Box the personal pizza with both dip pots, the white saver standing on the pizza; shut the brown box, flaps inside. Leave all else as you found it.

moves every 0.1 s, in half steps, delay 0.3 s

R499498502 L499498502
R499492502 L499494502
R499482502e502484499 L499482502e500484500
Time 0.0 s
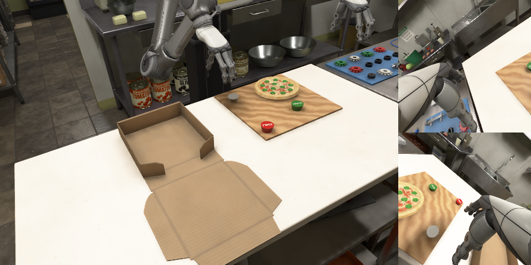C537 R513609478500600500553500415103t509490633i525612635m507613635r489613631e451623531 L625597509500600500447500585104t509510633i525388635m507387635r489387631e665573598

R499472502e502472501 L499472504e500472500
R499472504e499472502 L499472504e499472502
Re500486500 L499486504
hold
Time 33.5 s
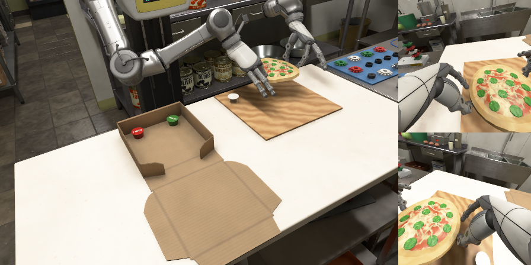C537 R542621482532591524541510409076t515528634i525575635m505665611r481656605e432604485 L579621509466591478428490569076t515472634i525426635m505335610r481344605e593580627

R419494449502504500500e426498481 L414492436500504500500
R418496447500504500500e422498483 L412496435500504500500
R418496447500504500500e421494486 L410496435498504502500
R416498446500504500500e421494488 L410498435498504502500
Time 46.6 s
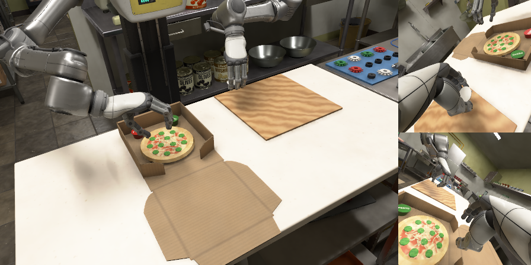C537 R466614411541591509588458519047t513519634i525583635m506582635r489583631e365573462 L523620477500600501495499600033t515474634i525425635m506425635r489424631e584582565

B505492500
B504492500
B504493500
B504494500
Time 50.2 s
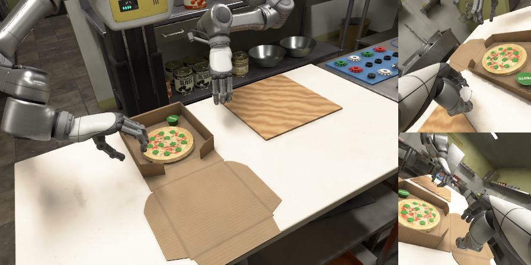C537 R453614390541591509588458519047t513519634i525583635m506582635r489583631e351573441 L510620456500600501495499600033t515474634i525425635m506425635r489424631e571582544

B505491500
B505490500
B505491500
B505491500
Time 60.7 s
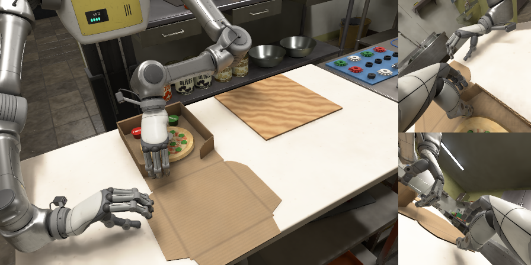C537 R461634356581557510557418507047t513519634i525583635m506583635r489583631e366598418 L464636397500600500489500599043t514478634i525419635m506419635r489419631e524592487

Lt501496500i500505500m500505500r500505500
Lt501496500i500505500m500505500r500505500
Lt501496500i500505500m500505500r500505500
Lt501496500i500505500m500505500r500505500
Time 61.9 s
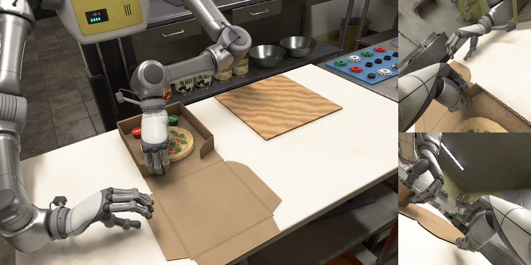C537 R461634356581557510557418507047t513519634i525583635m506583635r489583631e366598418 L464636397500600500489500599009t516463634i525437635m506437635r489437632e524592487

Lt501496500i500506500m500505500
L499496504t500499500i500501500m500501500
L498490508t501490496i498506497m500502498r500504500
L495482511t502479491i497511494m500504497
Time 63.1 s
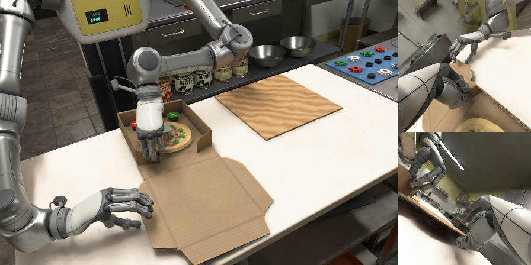C537 R461634356581557510557418507047t513519634i525583635m506583635r489583631e366598418 L462627402500600500489500599000t517456634i526443635m507442635r489448632e525591487

Lt502475489m499509496
Lt502475489
R503498507 L499496504t502475489
R510498510 Lt502475489
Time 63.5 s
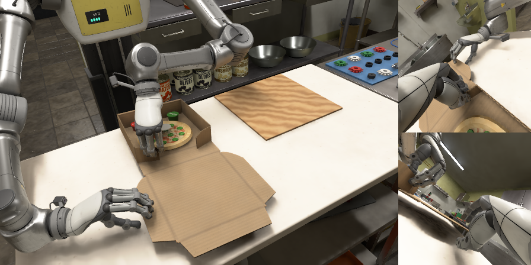C537 R461634356581557510557418507047t513519634i525583635m506583635r489583631e366598418 L462626402500600500489500599000t517457634i523443635m507442635r489448632e525590486

R519498515 Lt502475489
R529498519 Lt502475489
R534498520e516500500 L502500502t502475489
R534496520e516500500 L502502502t502475489
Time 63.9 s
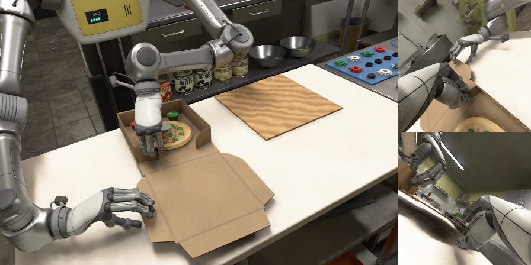C537 R462634357581557510557418507047t513519634i525583635m506583635r489583631e367598418 L461626402500600500489500599000t517457634i523443635m507443635r489448632e525590486

R525494516e515500499 L502510502t502475489m498509495
R515492514 L500518502t502475489
R510490510 L499526504t502475489
R507486508 L499528504t502475489m500508496e499508506
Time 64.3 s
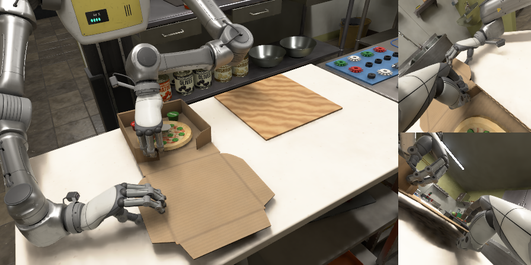C537 R469634360581558510557418507047t513519634i525583635m506583635r489583631e368599419 L461627402500600500489500599000t517457634i523443635m507443635r489448632e525591487

R505488505 L499526504t501475489e499506506
R505490505t500501501 L502520502t501475489
L499512504t501475489
L499506504t501476489
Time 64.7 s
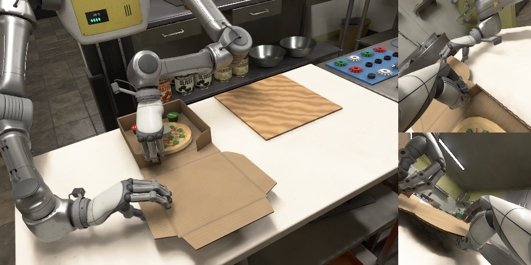C537 R470632361581558510557418507048t513518634i525583635m506583635r489583631e368600419 L461633402500600500489500599000t517456634i523442635m506443635r489448632e524593488

Rt501503500 Lt501476489i499516493
Rt501504500 Lt501476489
Lt500476489
Lt500476489i496514494
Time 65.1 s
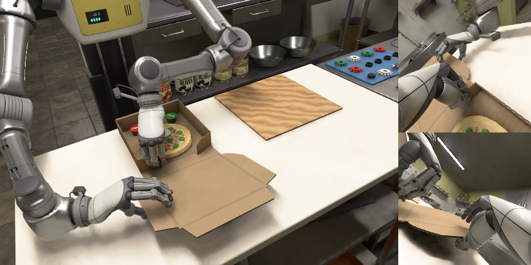C537 R471632362581557510557418507049t513517635i525583635m506583635r489583631e368600419 L462635402500600500489500599000t518456633i524442636m507443635r489448632e524594489

Rt501503499 Lt501476489i495513494
Lt500487495i497507497m499504498
Lt500501500i501500500m500501500
Li501500500m500499500r500499500
Li501499500
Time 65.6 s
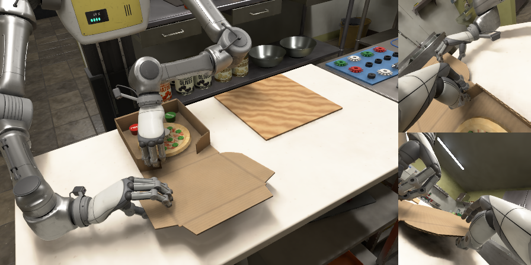C537 R471632362581557510557418507046t513520634i525583635m506583635r489583631e368600419 L461635402500600500489500599000t517456634i526442635m507442635r489448632e524594489

Lt500500499m500499500r500498500
Li500499500m500498500r500498500
Lt499504500i500495500m500494500r500494500
Rt500501501 Lt499507500i500492499m500493500r500492500
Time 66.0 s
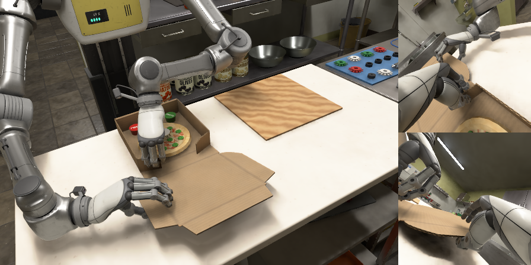C537 R471632362581557510557418507046t514520634i525583635m506583635r489583631e368600419 L461635402500600500489500599001t517458634i527441636m507441635r489447632e524594489

Rt500500501 Lt499506501i498493500m500495500r500492499
Lt499503501i498497500r500492500
hold
hold
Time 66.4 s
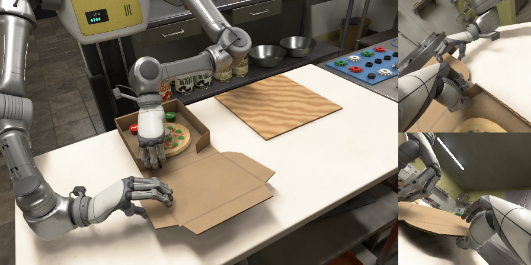C537 R471632362581557510557418507046t513520634i525583635m506583635r489583631e368600419 L461635402500600500489500599014t516464634i527434635m507435635r489439631e524594489

hold
L500486502t500501500i499499500m500498500r500498500
Rt500501499 L502472502t499505500i499495500m500495500r500495500
L510456500498502500500t499508500i500492500m500492500r500491500
L525446497500508500500t498510499i500490500m500490500r500489500
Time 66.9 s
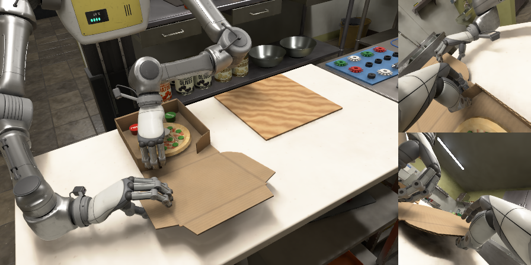C537 R471632362581557510557418507047t513519635i525583635m506583635r489583631e368600419 L461634402500600500489500599015t516465635i525434635m507434635r489434631e524593488

L553450493500520500500t498511499i500489500m500489500r500489500
L581464487500532500500t499509500i500491500m500491500r500491500e571444522
L608480483500542500500m500494500e584434537
L625486481500548502500
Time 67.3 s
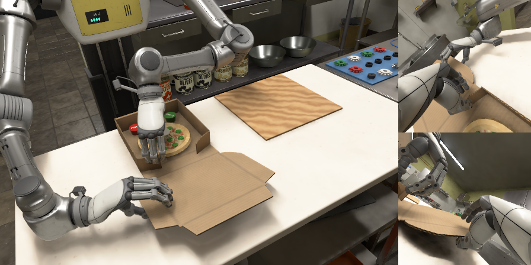C537 R471632362581557510557418507047t513519634i525583635m506583635r489583631e368600419 L465626402500600500493500600032t515473634i525425635m507425635r489424631e530588488

L631492480500552502500
Rt500500501 L633492481500552500500
L632490478500552500500
L632490478500550502500
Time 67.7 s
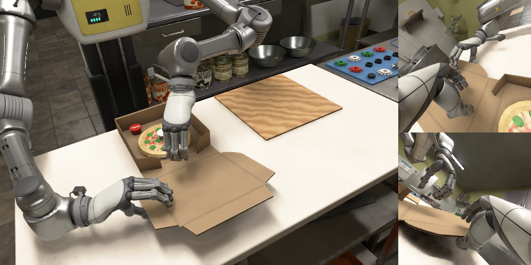C537 R471632362581557510557418507047t513519634i525583635m506583635r489583631e368600419 L487622398500600500524500597047t513481634i525418635m507417635r489417631e546573496

Rt500501500 L625492481495548503500
L611498488490542508500
L586510499482532516500
L563522510474520525500
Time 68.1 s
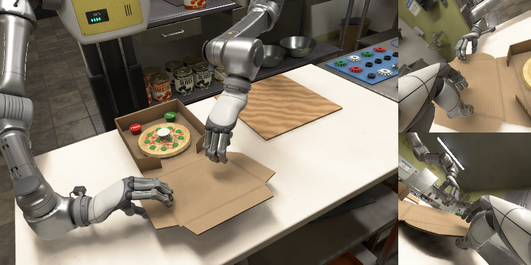C537 R471632362581557510557418507048t513518635i525583635m506583635r489583631e368600419 L514621393500600500558500582047t513481634i525418635m507417635r489417631e552559497

L545532518466508533500
Rt500502499 L532538522461502538500
L522540521460496540500
L515536518460494540500
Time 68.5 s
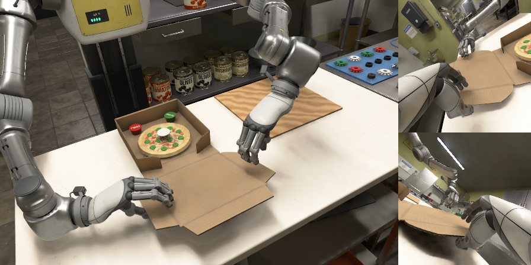C537 R471632362581557510557418507048t513518634i525583635m506583635r489583631e368600419 L531624392485598486571521567047t513481634i525418635m507417635r489417631e552568501

L509532514461492538500
L506528512463490537500
L500520508473492529500
L496512507482496518500
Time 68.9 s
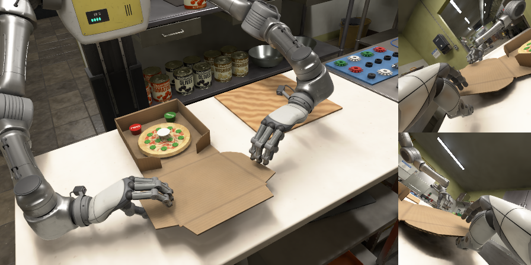C537 R471632362581557510557418507047t513519634i525583635m506583635r489583631e368600419 L535631394459582459558558557047t513481634i525418635m507417635r489417631e546586508

L495504505490498508500
L497502503
hold
Rt500500501
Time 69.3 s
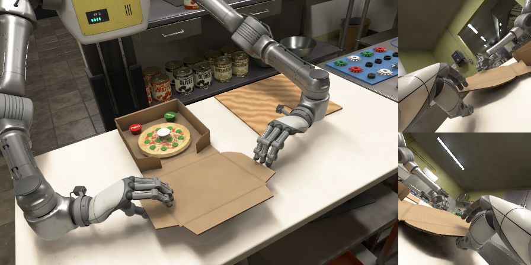C537 R471632362581557510557418507047t513519634i525583635m506583635r489583631e368600419 L536634395448564443543577547047t513481634i525418635m507417635r489417631e540593507

hold
hold
L495496503
L495494503
hold
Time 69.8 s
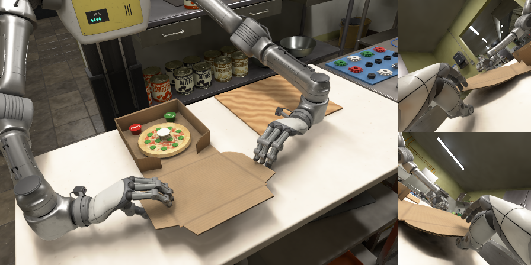C537 R471632362581557510557418507048t513518635i525583635m506583635r489583631e368600419 L536635395448564443543577547047t513481634i525418635m507417635r489417631e540593507

L498496502
Rt500501499
Rt500502499
L494498501
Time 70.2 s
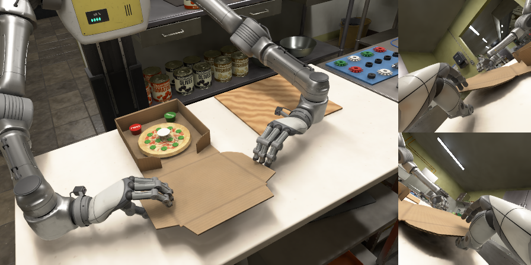C537 R471632362581557510557418507048t513518635i525583635m506583635r489583631e368600419 L535634395448564443543577547047t513481634i525418635m507417635r489417631e540593507

L485498495
L472500488502500498500
L459498481505500495500e495496487
R498496502500500502500 L455498480506500493500e499494487
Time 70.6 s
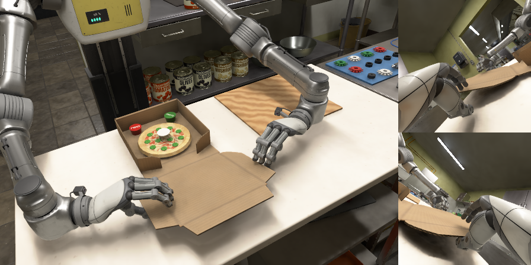C537 R471632362581557510557418507047t513519634i525583635m506583635r489583631e368600419 L534634394448564443543577547047t513481634i525418635m507417635r489417631e539593507

R500496502499498504500 L457496480508502492500
R502500502495494513500 L465498484511506488500
R505504503492488527500 L477498491514512485500
R508508502491484539500 L489500495517514481500
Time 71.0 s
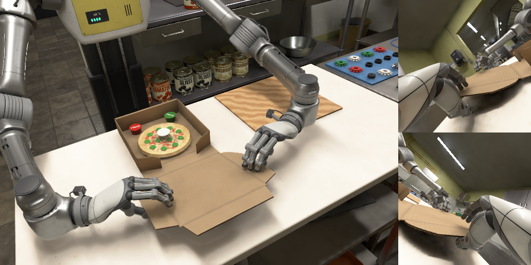C537 R471632362580559511559419508047t513519634i525583635m506583635r489583631e368599419 L525635389451570448548572551047t513481634i525418635m507417635r489417631e539593506

R508510502490482545500t500500501 L494502499519516478500
R508508502490484547500 L494500499522516476500
R508506502490486547500 L492500498524514475500
R509506504488490546500e531442470 L490502498527510469500
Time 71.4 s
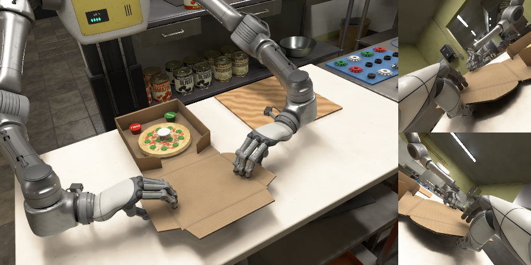C537 R472635362563577514574436519047t513519634i525583635m506583635r489583631e370591413 L523636388456580460560560553048t513482634i525418635m507417635r489417631e540587500

R511506507485496548500 L490504498529504463500
R511504507483500547500t501504499 L489504495530500459500t501496499m500501501
R510506508485500550500t501507499i500498500r500497500 L485506495532500458500t501495499e491446451
R514504509485500550500t501514498i500494500m500497500r500495500 L483506492532500458500m500500501r500501500e479446440
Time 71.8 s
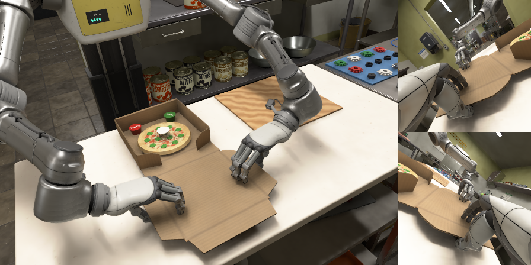C537 R473638362533594511589465528051t513515635i525583635m506583635r489583631e374581407 L523638388472594479574535557051t513485634i525418635m507417635r489417631e542578494

R518500510486500546500t502523496i499489498m500495499 L481502492532500458500t501491499i500503500m500501500r500505500e467450435
R520496513487498538500t502524495i499488498m500495499 L479498491529500461500t501486499i500505500m500501500e461458438
R517490514490498528500t501513498i499495499m500498500 L479494491523500470500t501485498i500505499
R515490514492500517500t499492502i501508502m500503501r500504500 L481492494515502479500t501489499i500501500
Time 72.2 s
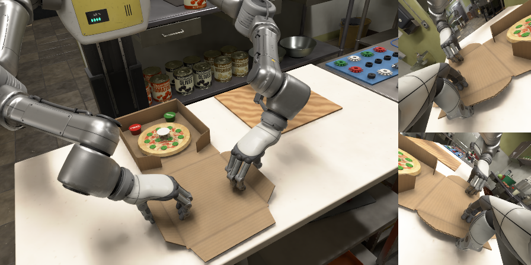C537 R474640362501600501595499530041t514522634i525579635m506581635r489579631e382572404 L522640387499600500579500561048t513483634i525419635m506419635r489418631e540568485

R508492510496500507500t498486502i501511502m500505501r500505500 Lt500494499i500499500m500499500
Rt498487501 Lt500499500i500497501m500498500
Rt499494500 Lt499500500i500497500
Ri500503500 Lt499501500i500496500
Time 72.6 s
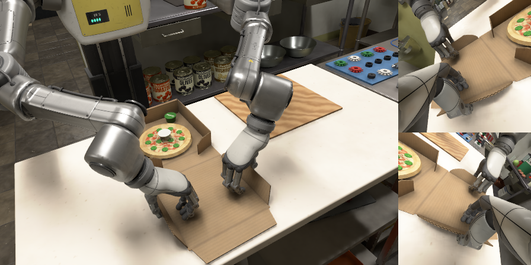C537 R476639363487599496594514530044t513519634i525579635m506581635r489581631e388568403 L520639386515598511578481560040t514477634i524423635m506419635r489421631e535563478

Rt500502500 Lm500498501
Rt501504500i500503500 Lt499500500i500496501
R501496504t501506500
Rt501507500 L495500503m500497501
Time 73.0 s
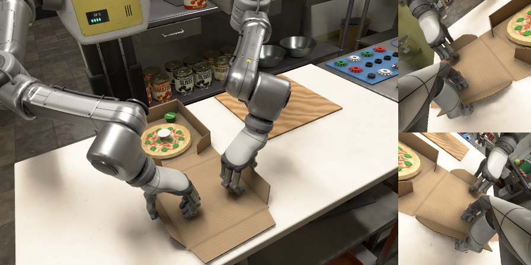C537 R476639363487599496594514530054t512512634i525582635m506583635r489583631e388568403 L520639386515598511578481560044t513480634i524422634m506419634r489421631e535563478

Rt501507499 L495504503t500499500
R505494507500500498500t501508499 L493508503t500499500
R510488510501500494500t501508499i500499500 L493508503
R517482514503500488500t501508500 L493508503
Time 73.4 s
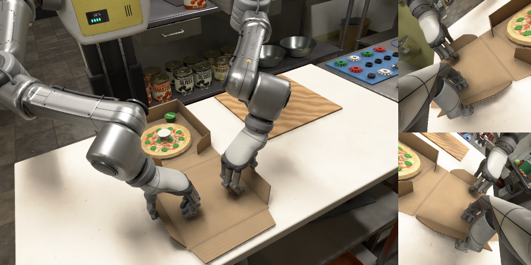C537 R476639363487599496594514530053t513514634i525584635m506583635r489583631e388568403 L520640386515598511578481560046t513482634i524422635m506418635r489422631e535563478

R525478518507498479500t501508500 Li501495501
R528480521511498468500t501508500
R526484520513500460500t502510499
R522488519514500456500t502514499
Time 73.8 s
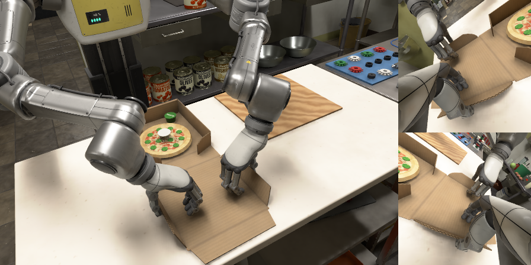C537 R479637365495600498595505531051t513515634i525583635m506583635r489583631e387569403 L520640386515598511578482560047t513484634i524423634m506419634r489422631e535563478

R517498516514500454500t503516498
R511508513513500458500t503519498
R506514510511500470500t504521498
R505516507508500481500t504521498
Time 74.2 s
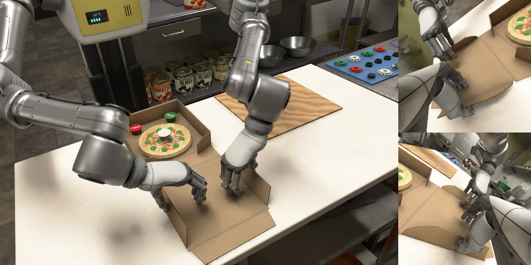C537 R484635367524597507592475530056t512510634i525583635m506583635r489583631e381578406 L520640386515598511578482560047t513484634i524423634m506419634r489422631e535564478

R507514508505500489500t504521498 L495506503
R508510510t504520497 L495506503502500500500
hold
Rt501504499
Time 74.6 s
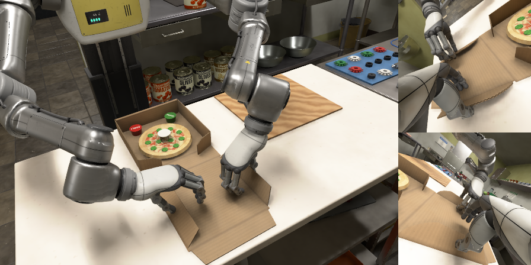C537 R485637368538592511587461529040t515527633i525583635m506583635r489583631e381583409 L520640386515598511578482560047t513484634i524423634m506419634r489422631e535564478

Rt500498501
R499500504502502500500t499496502i500497500m500497500r500497500
R501494504498500508500t499496503i500495500m500495500r500495500
R502488502494498517500i500495500r500495500e515468487
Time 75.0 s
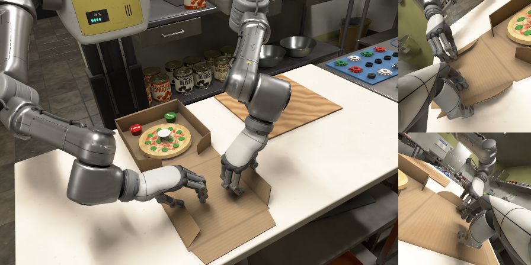C537 R485637368538592512587460529033t516533631i525583635m506583635r489583631e381584409 L520640386514598511578482560047t513484634i524423635m506419634r489422631e535564478

R498482500492496527500t499498502i500495500m500495500r500495500
R491486496489492530500t500500501i500495500m500495500r500495500
R482500490487484532500t500502500i500495500m500495500r500495500
R474512486487480530500t500503500i500495500m500495500r500495500
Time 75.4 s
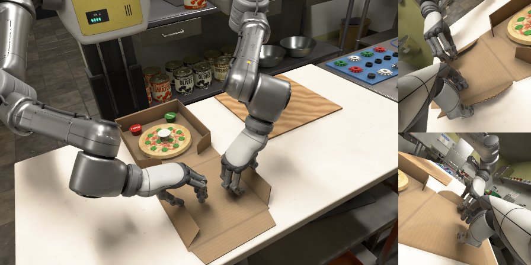C537 R485635368524597508591474532029t515531634i525577635m506577635r489577631e382578406 L520640386514598511578482560047t513484634i524423635m506419634r489422631e534563478

R471518485488480526500t500497500i500495500m500495500r500495500
R471518485491484521500i500495500m500495500r500495500
R476514488495492513500i500495500m500495500r500495500
R483508494i500495500m500495500r500495500
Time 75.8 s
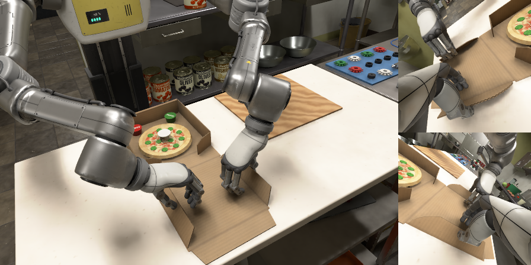C537 R480637365506600502590494544021t516534634i525571635m506571635r489572631e389571405 L520640386514598511578482560048t513484634i524423635m506419634r489422631e534563478

Ri500495500m500495500r500495500
R496498501500498500500i500495500m500495500r500495500
Ri500495500m500495500r500495500
Ri500495500m500495500r500494500
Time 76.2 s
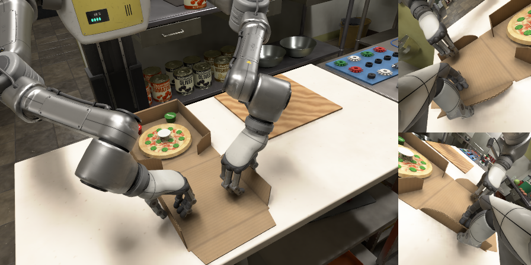C537 R476639363500600500588500547018t515530634i525564636m506565635r489565632e391570405 L520640386514598511578482560047t513484634i525423635m506419634r489422631e535563478

Ri500494500m500495500r500494500
Ri500494500m500495500r500495500
Rt500504500i500498499m500499500
Rt501514497i499494497m500497498
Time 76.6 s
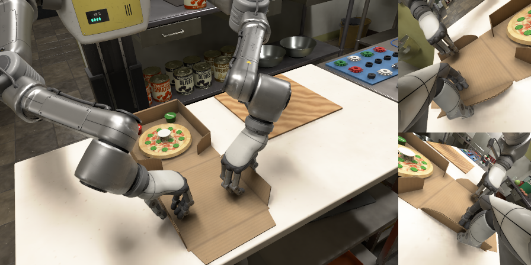C537 R476639363500600500588500548012t515530634i525558636m506558635r489558632e392570405 L520640386514598511578482560048t513484634i525423635m506419634r489422631e535563478

Rt500503500i500499500m500498500
Rt501510498i499495499m500497499r500497500
R499498504t502520493i498490496m500495498r500496500
Rt504532486i496483491m499492495
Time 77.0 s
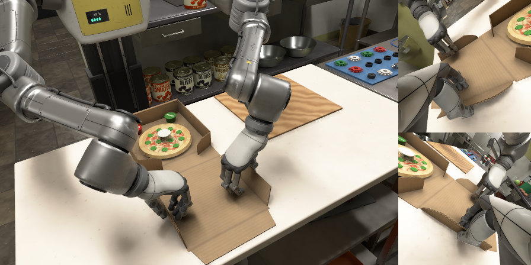C537 R476639363500600500588500548004t516534634i525554635m506555635r489556632e392570405 L520640386514598511578482560047t513484634i525423635m506419634r489422631e535563478

Rt503530486
Rt503530487i496483492m499493497r500494497
Rt503529487r500493497
Rt503529488m500492497
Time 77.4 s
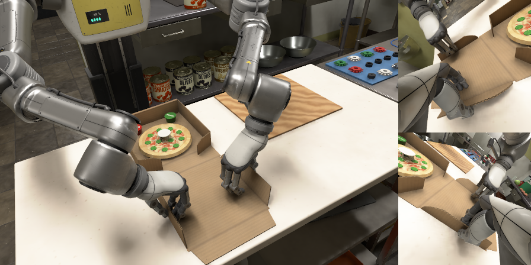C537 R476639363500600500588500548000t517538633i524552634m506552633r489553632e392570405 L520640386514598511578482560047t513484634i525423635m506419634r489422631e535563478

Rt503530487
Rt503530486r501495497 L493498503500500502500
Rt503530486 L490490500497498505500
Rt502530486m501494496 L482480496491498512500
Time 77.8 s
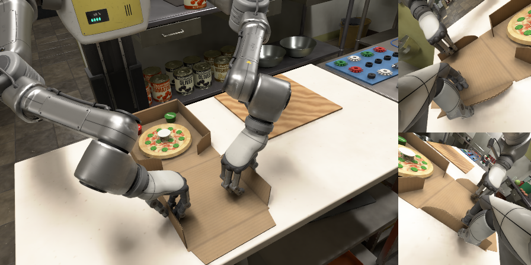C537 R476639363500600500588500548000t517538633i523551634m505551634r488551632e392570405 L520640386514598511578482560048t513484634i525423635m506419634r489422631e535563478

Rt502530486 L475474494485500519500
Rt502530486 L469478493480500524500t501490499i499503500m500501500
Rt502530487 L467482491477500530500t501484498i499506499m500503499
Rt502530487 L469486491474500533500t502477496i499509498m500505499
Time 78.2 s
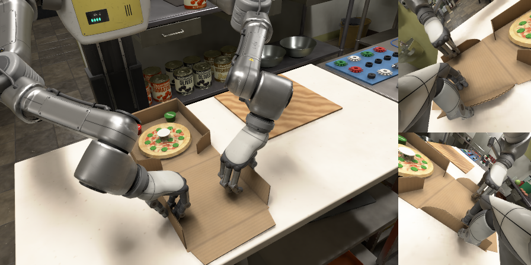C537 R476639363500600500588500548000t517538633i523551634m507551634r489551631e392570405 L518637385506600506578492561053t512486634i525418636m506416635r489422631e537564480

Rt502531487r500496498 L471492492471500537500t502474496i500508498m500505499
Rt502531487 L477502495471500537500t502477497i500504500m500502500
Rt502531487 L484512498474500533500t500497500i501491501m500497501r500495500
Rt502531487 L487516501482498525500
